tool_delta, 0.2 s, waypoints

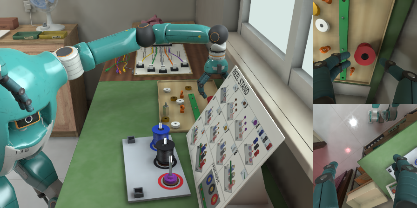R -353 348 617, 0 100 0, 54 0 84, 126, tips 0 -75 146, 12 74 147, -12 74 147. L 220 551 1151, 1 100 0, 99 -1 14, 66, tips 0 42 142, 12 -41 143, -12 -41 143. Base. Camera 628, -1 46 89, 100 2 0

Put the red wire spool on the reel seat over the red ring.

R500500500 L499499528500500500499t500500500i500500500m500500500 B499500500
